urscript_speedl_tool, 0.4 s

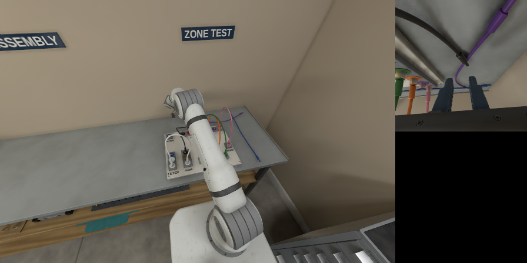R -6 612 739, 73 67 15, -20 0 98, 24. Base. Head -13 46. Camera 675, 0 72 70, 100 0 0

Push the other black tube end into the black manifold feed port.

speedl(in_tool([0.048, 0.006, 0.075, -0.03, -0.18, -0.02]), a=5)
rq_move(199)
set_base([0.000, 0.000, 0.000])
set_head([0.00, 0.00])
